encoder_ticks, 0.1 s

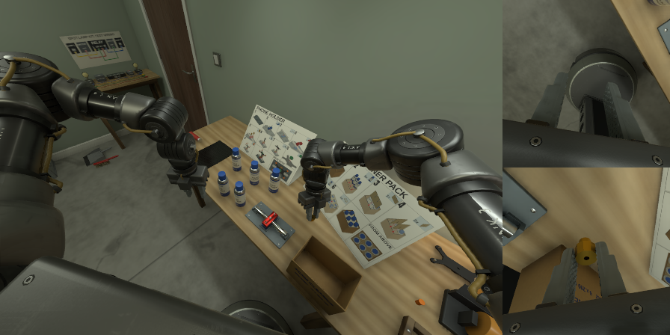R joints 93 1 -129 73 -67 25 -53, 513 -135 109, -26 -17 -95, 56 -83 -1, 22. L joints 110 44 -116 129 -71 3 0, 420 290 242, 0 0 -100, 14 -99 0, 39. Torso joints 828. Base. Camera 130 21 726, 68 17 -71, 24 -97 0
3103,2057,575,2884,1290,2331,1450,22,3298,2548,723,3512,1236,2088,2052,39,828,0,0,2048

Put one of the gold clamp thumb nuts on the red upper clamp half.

3112,1962,538,2836,1282,2309,1197,0,3289,2547,721,3509,1239,2079,2049,39,833,0,0,2048
